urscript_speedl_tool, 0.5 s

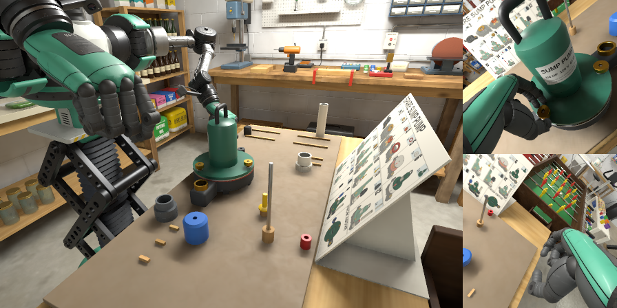R -144 130 309, 0 100 1, 94 0 -34, 14, tips 18 26 107, 17 68 108, 7 43 74, -10 41 66, -22 39 60. L -40 341 782, -2 98 -17, -80 9 60, 27, tips 15 -25 125, 23 -68 126, 6 -67 126, -10 -40 62, -21 -39 57. Base. Camera 1254, -1 43 90, 100 3 0

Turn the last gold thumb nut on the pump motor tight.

speedl(in_tool([0.000, 0.000, 0.000, 0.00, 0.00, 0.00]), a=5) # right
rq_move(217) # right
set_thumb([0.000, 0.000, 0.000]) # right
set_index([0.000, 0.000, 0.000]) # right
set_middle([0.000, 0.000, 0.000]) # right
set_ring([0.000, 0.000, 0.000]) # right
set_little([0.000, 0.000, 0.000]) # right
speedl(in_tool([-0.003, -0.001, 0.002, 0.25, -0.15, -1.66]), a=5) # left
rq_move(191) # left
set_thumb([0.000, -0.006, 0.000]) # left
set_index([0.000, 0.009, 0.000]) # left
set_middle([0.000, 0.005, 0.000]) # left
set_ring([0.000, 0.000, 0.006]) # left
set_little([-0.001, 0.000, 0.002]) # left
set_base([0.000, 0.000, 0.000])
